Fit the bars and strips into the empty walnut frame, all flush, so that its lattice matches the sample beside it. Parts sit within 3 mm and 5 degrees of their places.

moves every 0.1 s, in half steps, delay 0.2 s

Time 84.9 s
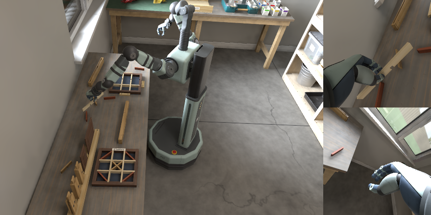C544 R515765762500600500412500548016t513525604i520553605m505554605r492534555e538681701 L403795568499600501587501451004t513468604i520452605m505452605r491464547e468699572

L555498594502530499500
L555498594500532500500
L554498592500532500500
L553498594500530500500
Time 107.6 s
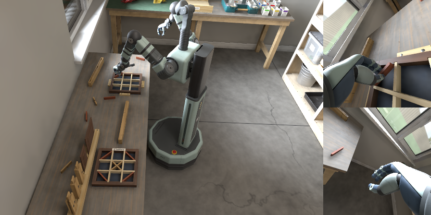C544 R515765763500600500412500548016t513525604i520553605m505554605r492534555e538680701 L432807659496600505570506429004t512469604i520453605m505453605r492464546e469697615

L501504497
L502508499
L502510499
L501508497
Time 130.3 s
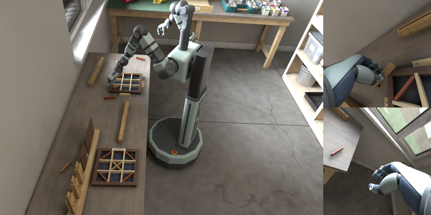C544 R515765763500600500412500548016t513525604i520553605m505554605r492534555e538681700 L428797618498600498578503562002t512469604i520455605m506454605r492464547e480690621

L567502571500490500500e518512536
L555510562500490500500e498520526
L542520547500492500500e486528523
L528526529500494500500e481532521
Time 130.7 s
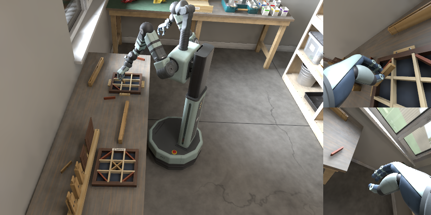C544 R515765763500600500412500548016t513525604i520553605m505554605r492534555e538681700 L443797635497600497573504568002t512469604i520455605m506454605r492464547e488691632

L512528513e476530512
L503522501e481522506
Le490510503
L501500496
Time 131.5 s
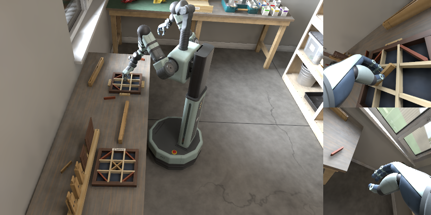C544 R515765763500600500412500548016t513525604i520553605m505554605r492534555e538680701 L449804642497600497570504571002t512469604i520455605m506454605r492464547e484698637

L499500496
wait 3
L501500497497502499500
L501502497494504495500
L501506497
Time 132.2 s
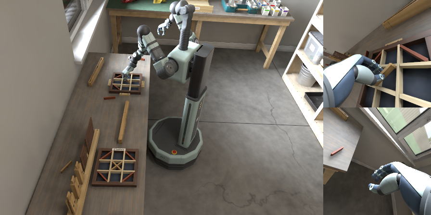C544 R515765763500600500412500548016t513525604i520553605m505554605r492534555e538680701 L449804642497600497570504571002t512469604i520455605m506454605r492464547e483698636

L501508497497500499500
L498506501
L498504501501500502500
L501502497506500505500
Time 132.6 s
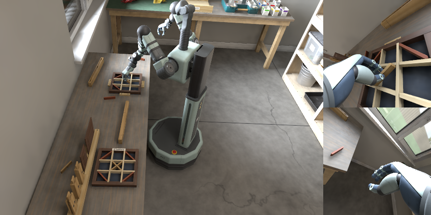C544 R515765763500600500412500548016t513525604i520553605m505554605r492534555e538680701 L449805642499600494571505570002t512469604i520455605m506454605r492464547e483699638

L503502497509500508500
L503502497507500508500
L503502495504500505500
hold
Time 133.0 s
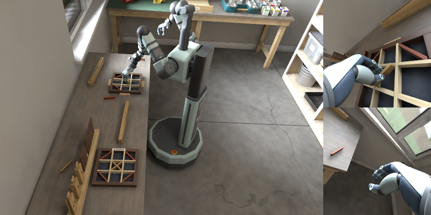C544 R515765763500600500412500548016t513525604i520553605m505554605r492534555e538680701 L449806642496600497571505570002t512469604i520455605m506454605r492464547e483700638

hold
L501500497
hold
hold
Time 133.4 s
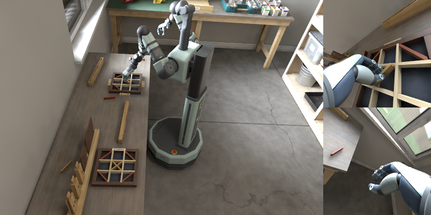C544 R515765763500600500412500548016t513525604i520553605m505554605r492534555e538680701 L449806642494600498571506570002t512468604i520455605m506454605r492464547e483700638

L501500497
L501504497
L501508497
L501508497e489512499
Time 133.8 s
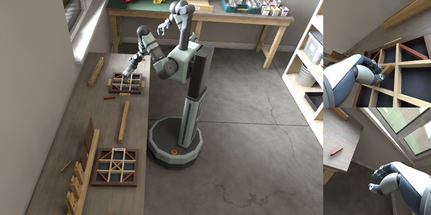C544 R515765763500600500412500548016t513525604i520553605m505554605r492534555e538680701 L449806642494600498571506570002t512468604i520455605m506454605r492464547e483700638

L501508497e482514495
L499510498e482514495
L499510498e485514499
L502510499e490512501
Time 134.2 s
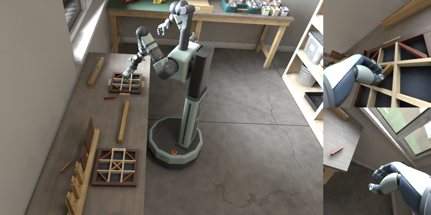C544 R515766763500600500412500548016t513525604i520553605m505554605r492534555e538681701 L449808642494600498571506570002t512468604i520455605m506454605r492464547e481702638

L502508499
hold
hold
hold
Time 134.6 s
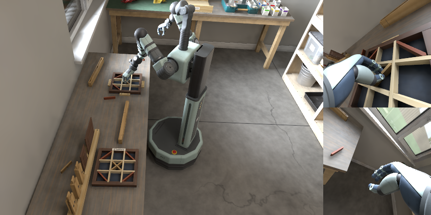C544 R515765763500600500412500548016t513525604i520553605m505554605r492534555e538681700 L449811642494600498571505570002t512468604i520455605m506454605r492464547e479704638

Lt501493498i499503499m499502499
Lt501499499i500499500m500498500r500501503
Lt500504500i500494500m500494500r500501504
Lt500506500i500493500m500493500r500501505
Lt500507500i500493500m500494500r500501505
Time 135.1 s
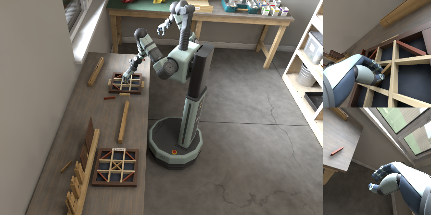C544 R515765763500600500412500548016t513525604i520553605m505554605r492534555e538681700 L449811642494600498571506570003t512469604i520454605m505454605r492465548e479704638

Lt500504500i500496500r500501504
Li500499500r500500503
hold
R494502494500494500500 L501490497
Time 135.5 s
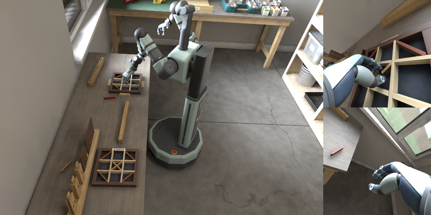C544 R515765763500600500412500548016t513525604i520553605m505554605r492534555e538681700 L449811642494600498571506570016t512475604i520446605m505446605r492466554e479704638

R484510488500482500500 L501474497500502500500
R474518483500472500500 L498462494500510500500
R468522479500466500500 L495456491500524500500
R466524477501464502500 L491456486499534498500
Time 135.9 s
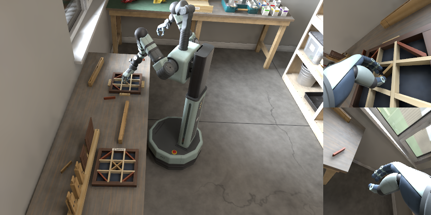C544 R513767762500600500409500542016t513525604i520553605m505554605r492534555e537681702 L449808642494600498571506570017t512475604i520446605m505446605r492466556e480702637

R466524477501464502500 L487460479499536498500
R464524478500464500500 L483462474500536500500
R464524478500464500500 L480466471500536500500
R464524478501464502500 L480468471499536498500
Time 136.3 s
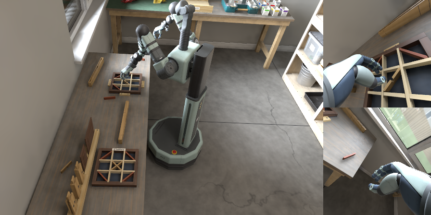C544 R505772758500600500401500517016t513525604i520553605m505554605r492534555e536684708 L447799640495600499585505553017t512476604i520446605m505446605r492466556e482693629

R466524477501464502500 L480470469499536498500
R466524477500464500500 L477470467500536500500
R466522477500464500500 L477470467500536500500
R466524477500464500500 L477470467499536498500
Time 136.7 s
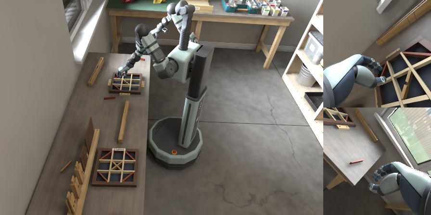C544 R497778753500600500401500489016t513525604i520553605m505554605r492534555e533688713 L442792634496600500596504528017t512476604i520446605m505446605r492466556e482686614

R466524479501464502500 L479470467497536499500
R464524478501464502500 L479470467498536501500e498506383
R466524479500464500500e485530524 L479470467498536501500e502516382
R466524479500464500500e489530525 L477470467499536498500
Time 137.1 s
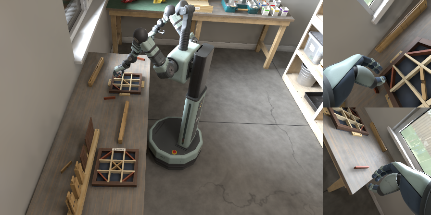C544 R489783749500600500407500462016t513525604i520553605m505554605r492534555e529694718 L437786627497600501600503501017t512476604i520446605m505446605r492466556e481683592

R466524479500464500500e484534522 L479470467499536498500
R469522481500468500500e483536520 L480472471498534501500
R474518485501472502500e492530519 L484476478498530501500e503548417
R477518486501474502500e494528521 L486478481498528501500e479596400
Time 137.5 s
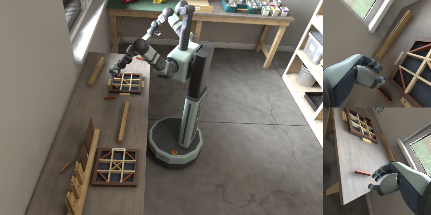C544 R481790744501600500423500436016t513525604i520553605m505554605r492534555e525703724 L432779619498600501596502471017t512476604i520446605m505446605r492466556e484689562

R474518485500472500500e492534519 L484478476497528499500e472622400
R469522481500468500500 L481474466497530499500e482614424
R464524480500466500500 L479472467499534498500e492590450
R467524481500464500500e490556526 L480472471499536498500e497560470
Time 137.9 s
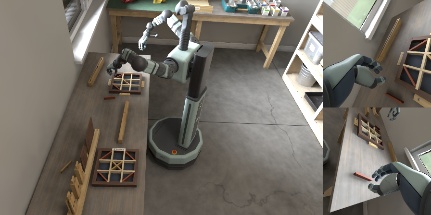C544 R475793741500600500437500423016t513525604i520553605m505554605r492534555e523708727 L428775616498600501588502453017t512476604i520446605m505446605r492466556e481705546

R472522484500468500500e494554527 L483470472498536501500e497540484
R477518488501474502500 L483472474498532501500e496524493
R487512492501482502500 L490482480498522501500e496510499
R494504495 L497490490
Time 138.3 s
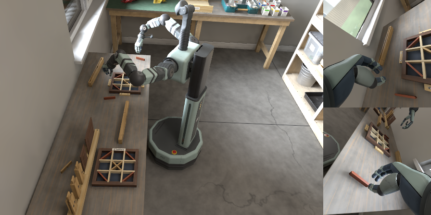C544 R467799737501600500459500409016t513525604i520553605m505554605r492534555e521719732 L423769609500600501573501432017t512476604i520446605m505446605r492466556e480721537

L502496499500502500500
hold
L504498501
hold
